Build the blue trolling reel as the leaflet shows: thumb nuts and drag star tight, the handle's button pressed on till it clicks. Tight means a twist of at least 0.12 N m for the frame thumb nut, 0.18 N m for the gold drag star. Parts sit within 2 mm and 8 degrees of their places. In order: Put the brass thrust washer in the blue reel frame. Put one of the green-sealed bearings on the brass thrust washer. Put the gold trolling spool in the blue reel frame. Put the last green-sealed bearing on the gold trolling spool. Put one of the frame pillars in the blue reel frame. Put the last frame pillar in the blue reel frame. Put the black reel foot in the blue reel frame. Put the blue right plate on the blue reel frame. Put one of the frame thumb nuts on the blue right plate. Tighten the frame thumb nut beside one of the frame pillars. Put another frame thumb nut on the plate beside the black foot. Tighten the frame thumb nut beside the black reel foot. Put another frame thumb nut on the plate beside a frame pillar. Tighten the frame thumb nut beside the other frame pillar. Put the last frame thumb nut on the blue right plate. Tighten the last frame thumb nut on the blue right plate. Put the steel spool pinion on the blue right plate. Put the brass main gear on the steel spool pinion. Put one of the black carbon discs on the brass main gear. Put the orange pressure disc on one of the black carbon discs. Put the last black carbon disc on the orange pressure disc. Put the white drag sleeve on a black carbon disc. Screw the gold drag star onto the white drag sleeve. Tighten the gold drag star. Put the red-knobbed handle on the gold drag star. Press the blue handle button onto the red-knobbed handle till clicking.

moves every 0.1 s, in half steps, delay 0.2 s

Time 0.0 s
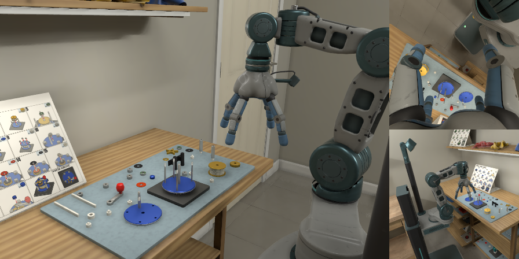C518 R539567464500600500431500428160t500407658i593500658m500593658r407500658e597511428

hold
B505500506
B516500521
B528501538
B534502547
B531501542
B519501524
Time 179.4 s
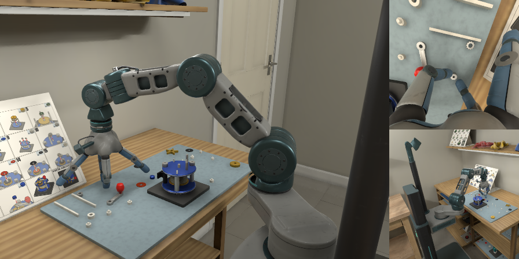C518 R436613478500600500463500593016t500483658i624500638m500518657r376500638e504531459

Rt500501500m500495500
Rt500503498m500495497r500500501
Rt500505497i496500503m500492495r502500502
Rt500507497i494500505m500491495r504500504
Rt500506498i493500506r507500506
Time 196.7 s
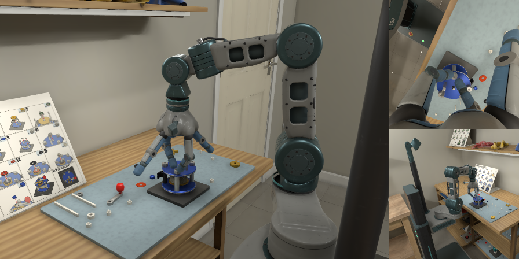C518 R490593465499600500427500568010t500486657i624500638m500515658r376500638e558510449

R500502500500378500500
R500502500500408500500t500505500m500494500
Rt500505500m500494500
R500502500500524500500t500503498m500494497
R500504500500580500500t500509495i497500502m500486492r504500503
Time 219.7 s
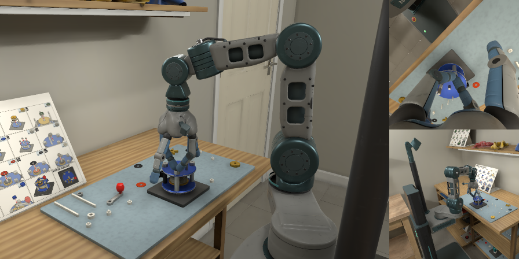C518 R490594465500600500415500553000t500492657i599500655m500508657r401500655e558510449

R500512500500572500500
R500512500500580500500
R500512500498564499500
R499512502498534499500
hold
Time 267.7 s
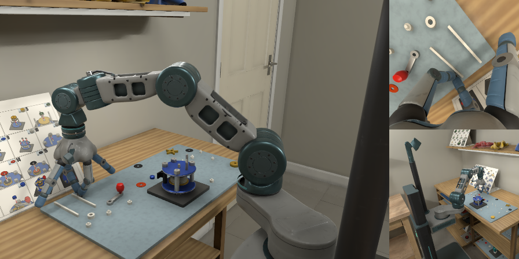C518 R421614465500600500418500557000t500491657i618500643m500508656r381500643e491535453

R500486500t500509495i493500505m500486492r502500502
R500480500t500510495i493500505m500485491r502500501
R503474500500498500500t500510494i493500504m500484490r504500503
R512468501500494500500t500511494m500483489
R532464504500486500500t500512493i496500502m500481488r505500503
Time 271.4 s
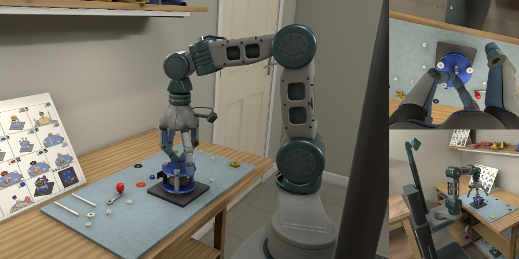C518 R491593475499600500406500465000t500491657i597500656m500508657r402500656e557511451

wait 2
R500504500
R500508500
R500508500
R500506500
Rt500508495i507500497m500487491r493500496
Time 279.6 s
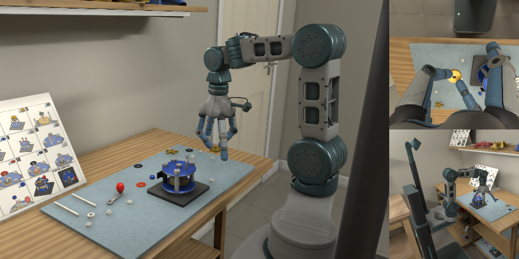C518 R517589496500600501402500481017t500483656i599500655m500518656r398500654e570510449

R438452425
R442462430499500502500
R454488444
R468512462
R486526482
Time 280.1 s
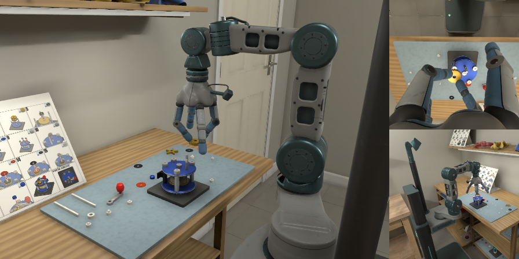C518 R501576477500600501402500482017t500483656i598500656m500518656r400500655e567510447

R495524494
R500514500
hold
hold
hold
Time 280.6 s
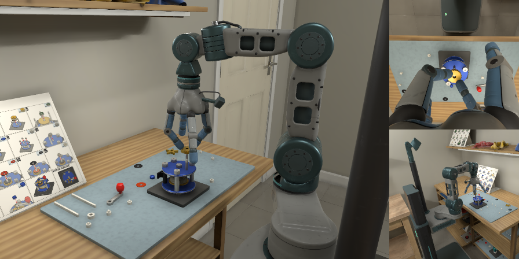C518 R497581471500600500402500482017t500483656i598500656m500518656r400500655e565510448

hold
R500502500500502500500
R500506500
R500508500
R500510500
R500508500
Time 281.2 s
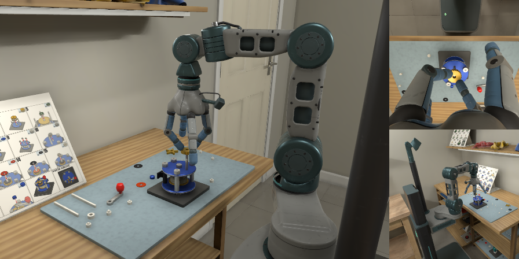C518 R497581471500600500402500483017t500483656i598500656m500518656r400500655e565510448

R500506500
R500504500
hold
hold
hold
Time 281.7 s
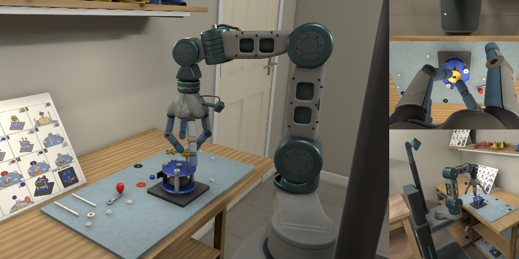C518 R497583471500600500402500483017t500483656i598500656m500518656r400500655e565510448

hold
R500504500
R498510499
R498514499
R500512500
R500508500
R500506500
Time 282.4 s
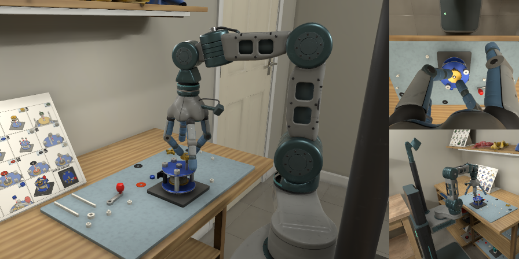C518 R496586471500600500402500483017t500483656i598500656m500518656r400500655e564510448

R500504500
hold
hold
hold
hold
R500506500
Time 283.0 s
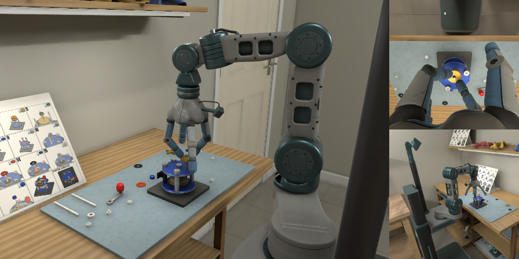C518 R496587471500600500402500483017t500483656i598500656m500518656r400500655e564510448

R500514500
R500520500
R500524500
R500522500
R500520500
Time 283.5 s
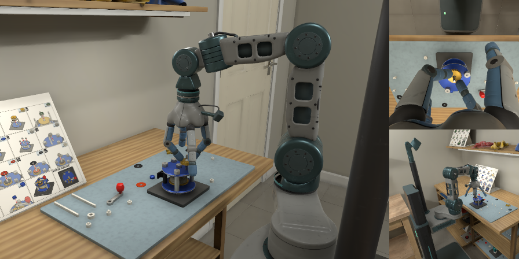C518 R496590471500600500402500483017t500483656i598500656m500518656r400500655e563510448

R500514500
R500512500i501500499r501500500
Rt500507497i508500496m500489494r494500497
Rt500500499i518500489m500497499r486500491
Rt500495502i519500488m500504502r482500489
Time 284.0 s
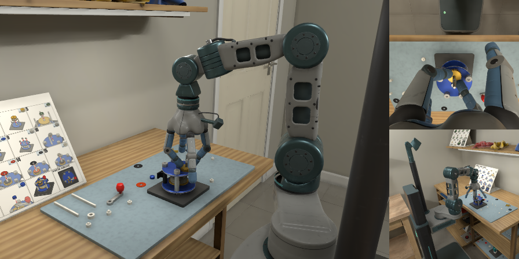C518 R497595471500600500402500483017t500482656i599500655m500518656r400500655e562510448

Rt500494502i515500490m500505502r481500486
Ri511500492m500506502
Rt500496501i508500493m500503501r492500493
Rt500499500
R500488503
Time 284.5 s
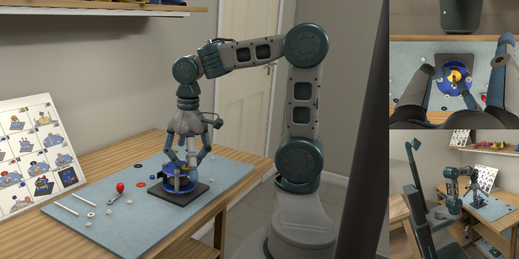C518 R497594471500600500402500483027t500477658i620500642m500523657r378500640e562510448

R500466507t500501500
R500456530500502500500t500498500m500503500
R502462566
R503472594498504499500
R502476608498506499500
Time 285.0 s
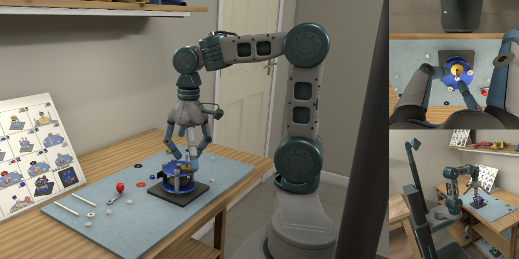C518 R497588476499600500401499483030t500476658i624500638m500524658r376500638e563510448

R503484611501506498500
R502492613503506500500
R501508610
R502524608502504501500
R502538606502506501500
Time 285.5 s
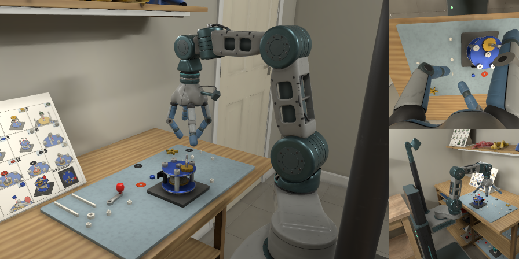C518 R497583504500600499401500488033t500474658i624500638m500526658r376500638e554512457

R500542604503506500500
R499544606503506500500
R499544606
R500544604503504500500
R501544600503506500500
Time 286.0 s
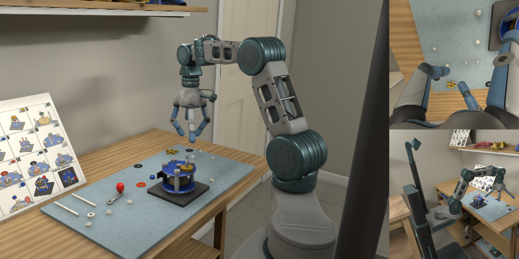C518 R498594535500600499400500492033t500474658i624500638m500526658r376500638e541522478

R499546583e475558558
R499550556
R499544529
R497534510
R498522503502502501500
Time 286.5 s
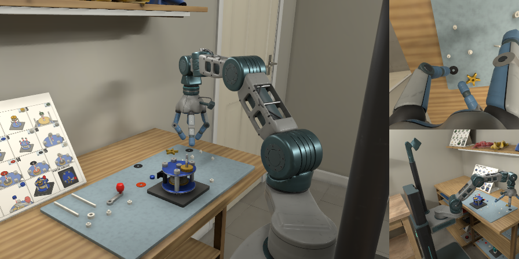C518 R498605553501600499400501495033t500474658i624500638m500526658r376500638e535534491

hold
hold
hold
hold
hold
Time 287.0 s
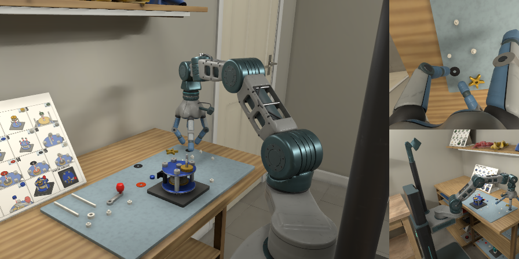C518 R498609554500600500400500496033t500474658i624500638m500526658r376500638e535536492

R498518499
R497534498
R497536498
R498526499
R498514499
R500506500
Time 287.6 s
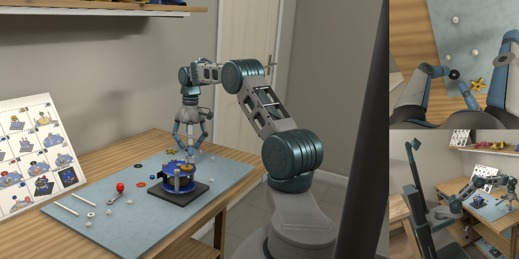C518 R497614553500600499400500496033t500474658i624500638m500526658r376500638e534537493

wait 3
R500502500
Rt500505500m500495500
hold
Rt500505500
R497502500502498501500t500506500m500495500
Rt500506500m500495500
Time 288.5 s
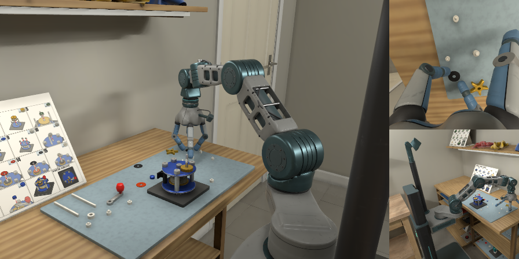C518 R498615553500600500400500496028t500476658i624500638m500523657r376500638e535537493

Rt500506499m500495500
Rt500507499m500495500
Rt500507499m500495500
Rm500495500
Rt500501500m500495500
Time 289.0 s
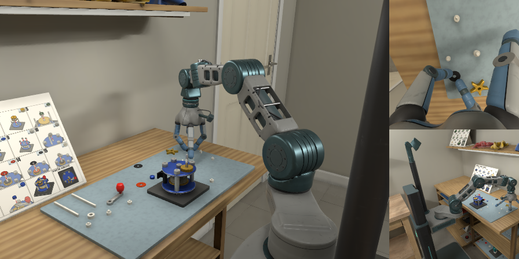C518 R498615553500600500400500495014t500483658i624500638m500517657r376500638e535537493

Rt500503499m500496498
Rt500507496i498500502m500491494r502500502
Rt500511494i494500505m500486491r506500505
Rt500511494i493500506m500484491r507500506
Ri493500506r507500506
Ri493500505r507500505
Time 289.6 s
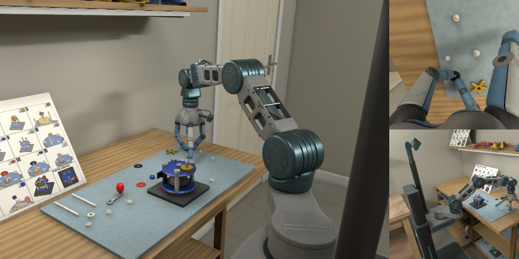C518 R497615553500600500400500495010t500486658i622500640m500515658r378500640e535537493

Ri493500505r507500505
Ri493500505r507500505
Ri493500505r507500505
Ri493500505r507500505
R498500499
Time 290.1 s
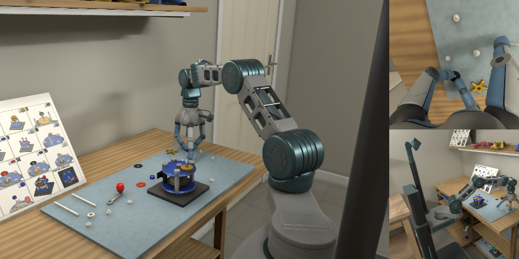C518 R497615553500600500400500495010t500486658i612500648m500515658r388500648e535537493

R498494499i498500501r502500501
R498488499i502500498r498500499
R500484500
R501478498i499500500r500500499
R499470494i494500503r499500499
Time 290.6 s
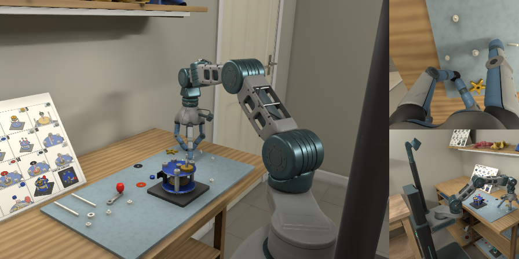C518 R497614553500600500400500495010t500486658i605500652m500515658r394500652e535536492

R499464477
R499460457498498499500i493500503r504500502
R500454436498496499500
R499450417500496500500i496500502r505500503
R500448408500496500500r505500502
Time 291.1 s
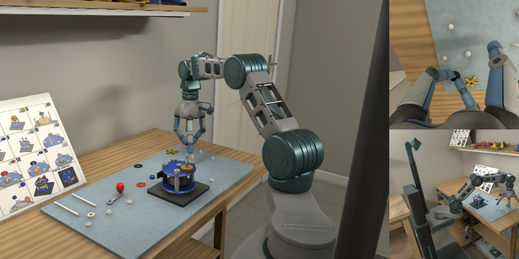C518 R497606549500600500400500495010t500486658i601500654m500515658r393500651e536531488

R500446406498494499500e536458437
R500448406498494499500
R500448406497494500500r503500501
R498448404497494500500
R497448406
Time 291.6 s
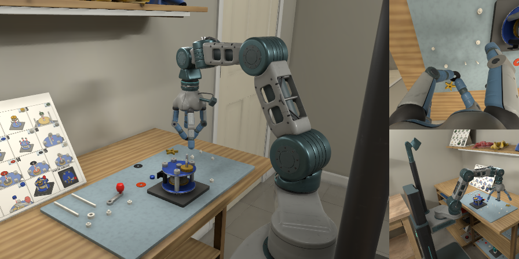C518 R497593526500600501400500490010t500486658i597500656m500515658r400500655e545519471

R498452404498496499500
R498458402498494499500
R497468399498494499500
R497478396497494498500
R498486394497494498500
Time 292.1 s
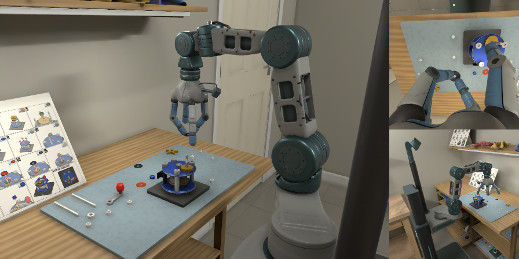C518 R497580501499600501401500486010t500486658i597500656m500515658r402500655e555512456

R497490399497494500500
R499502417497494500500
R499520444
R498530469498498499500
R499528487
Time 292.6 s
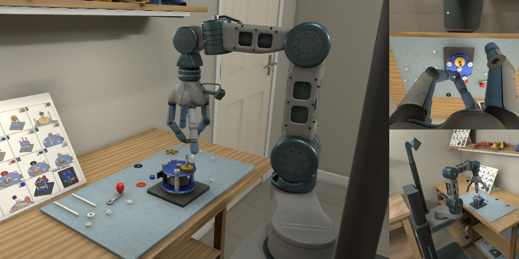C518 R497577475500600501402500481010t500486658i597500656m500515658r402500655e564510447

R500518497
hold
R500502500
hold
hold
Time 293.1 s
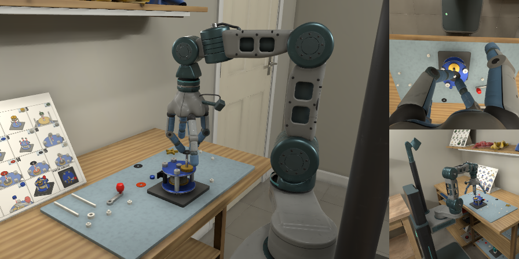C518 R497582471500600500402500480010t500486658i597500656m500515658r402500655e564510447

hold
R499502502
R500506503
R500508503
R500508500
R500508500
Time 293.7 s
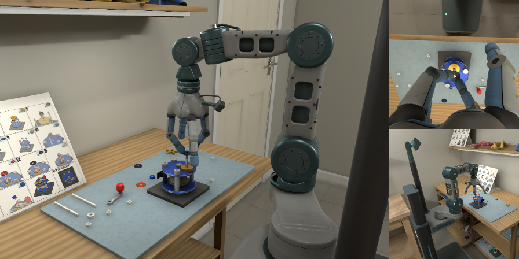C518 R497583471500600500402500480010t500486658i597500656m500515658r402500655e564510447

R500506500
R500504500
hold
hold
hold
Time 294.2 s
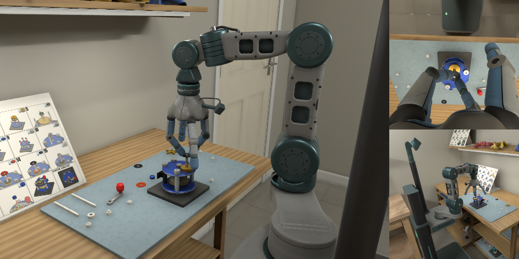C518 R497585471500600500402500480010t500486658i597500656m500515658r402500655e564510447

hold
R500506500
R500512500
R500512500
R500510500
R500510500
R500508500
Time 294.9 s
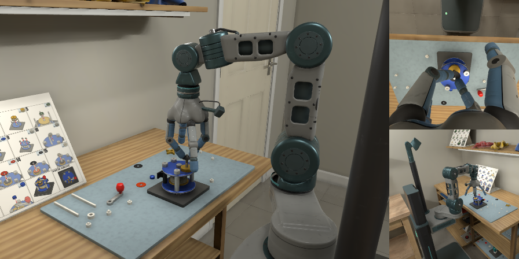C518 R497587471500600500402500480010t500486658i597500656m500515658r402500655e564510448

hold
hold
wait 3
R500508500
R500516500
R500520500
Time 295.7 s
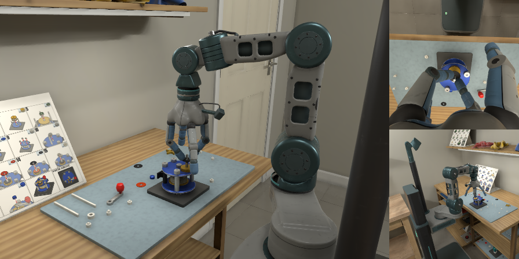C518 R497588471500600500402500480010t500486658i597500656m500515658r402500655e564510448

R500520500
R500518500
R500512500m500484491
R500506500t500506496i507500496m500489494r493500497
Rt500499498i515500492m500497497r486500492
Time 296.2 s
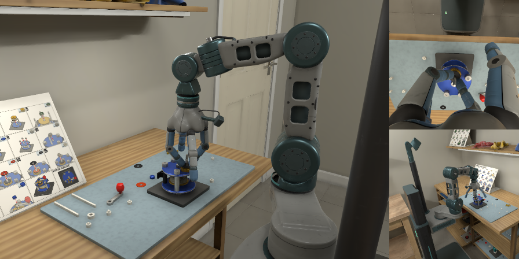C518 R497593471500600500402500480010t500486658i597500656m500515658r402500655e563510448

Rt500495500i525500484m500504500r480500488
Rt500494501i518500488m500505500r485500490
Ri512500491m500506501r488500491
Ri507500494m500503500r491500492
Rm500501500
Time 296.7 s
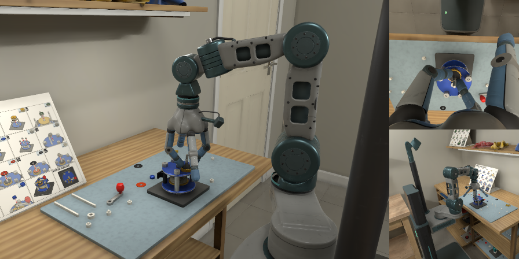C518 R497594471500600500402500480018t500481657i619500643m500518657r384500645e562510448

hold
Ri501500499
hold
hold
R498480499
R497456500t500494500m500506500
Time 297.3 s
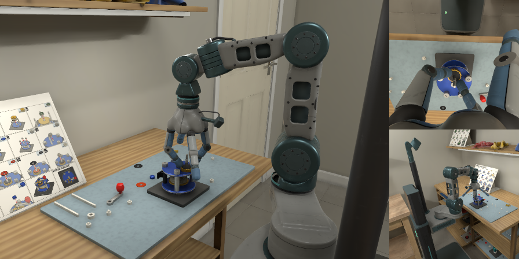C518 R497594471500600500402500480021t500480658i624500638m500520657r376500638e562510448

R489434505500498500500
R474428508500496500500
R445454517500492500500
R421490526500490500500
R408522531498488499500
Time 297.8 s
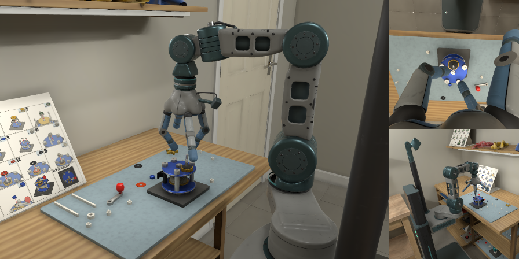C518 R491579473499600500403499477032t500474658i624500638m500525657r376500638e559510449

R410542531500488500500e408520531
R418558527502490501500e417524529
R428570524502492501500
R440578518502492501500
R452580515502494501500
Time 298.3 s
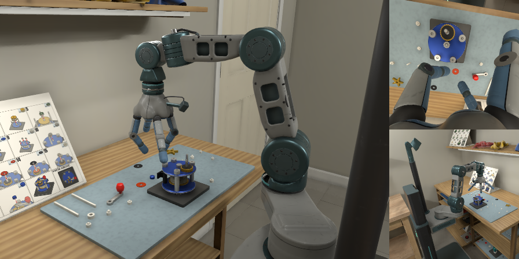C518 R471588480501600499405500469033t500474658i624500638m500526657r376500638e540513455

R470568510
R485556507500498503500
R496540502
R500526500
R500514500
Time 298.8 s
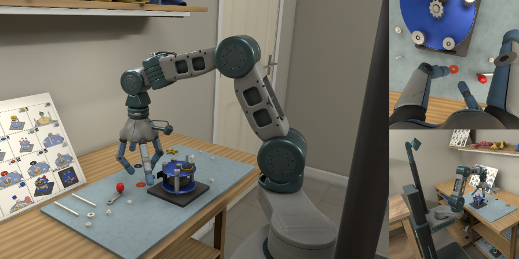C518 R462606483500600499406500465033t500474658i624500638m500526657r376500638e526519459

hold
hold
hold
hold
R500518500
R502534501
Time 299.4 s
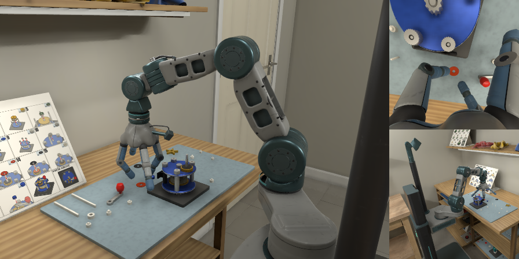C518 R462609483500600500406500465033t500474658i624500638m500526657r376500638e526519459

R502536501
R502524501
R500512500
R500504500
hold
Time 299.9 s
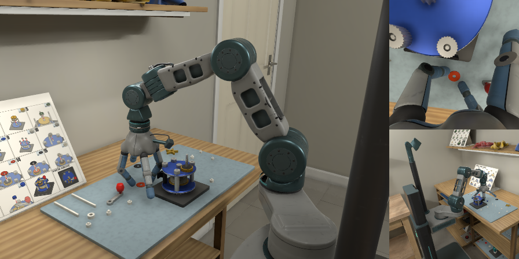C518 R462615483500600500406500465032t500474658i624500638m500526657r376500638e524520460

hold
Rt500499500
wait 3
R500500500t500504500m500496500
hold
Rt500505500m500495500
Rt500505500m500495500
Rt500505500m500496500
Rt500505500m500495500
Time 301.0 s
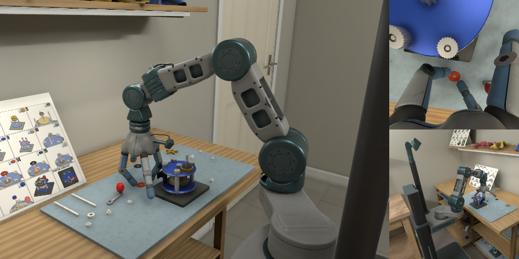C518 R462615483500600500406500465025t500478657i624500638m500522657r376500638e524520460

Rt500505500m500495500
Rt500505500m500495500
Rt500506500m500495500
Rt500506499m500495500
Rt500506500m500499500
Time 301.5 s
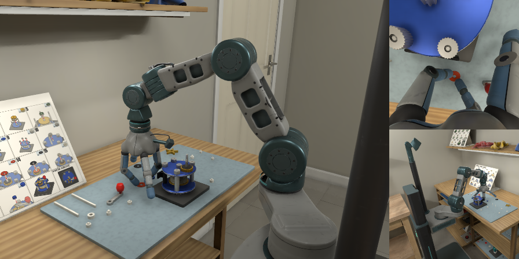C518 R462615483500600500406500465012t500484658i624500638m500515657r376500638e524520460

Rt500504498i499500501m500495498r500500501
Rt500507496i496500503m500489494r502500502
Rt500510493i493500506m500483490r505500505
Rr507500506
Ri493500505r507500505
Ri493500505r507500505
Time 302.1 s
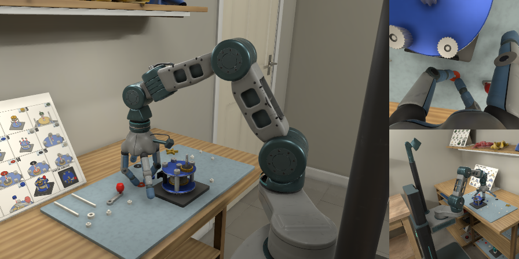C518 R462615483500600500406500465010t500486658i621500641m500514658r378500639e524520460

Ri493500505r507500505
Ri493500505r507500505
Ri493500505r507500505
R498500499i493500504r507500505
R498496499i493500504r507500504
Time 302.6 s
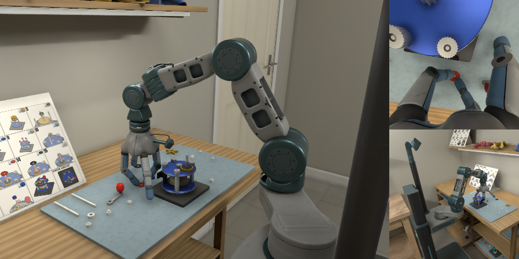C518 R462615483500600500406500465010t500486658i611500648m500514658r388500647e524520460

R500490500i494500504r507500504
R502484501i493500503r506500503
R502478501i495500502r506500503
R501472498i499500500r505500502
R507462498501500498500i498500501
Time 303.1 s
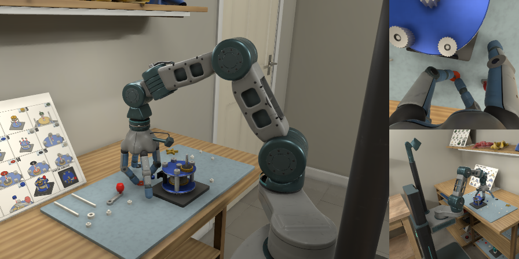C518 R462613483500600500406500465010t500486658i600500655m500515658r398500654e525520460

R516448495501502498500
R524432491500504500500
R534418488500504500500
R546414484500504500500
R557420480498506499500
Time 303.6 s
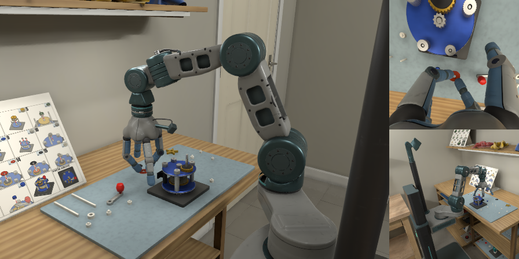C518 R466599481500600500406500466010t500486658i597500656m500515658r403500656e533515456

R569432476498508499500
R577444472500508497500
R584456470500510497500
R584464470498510499500
R571482475498508499500
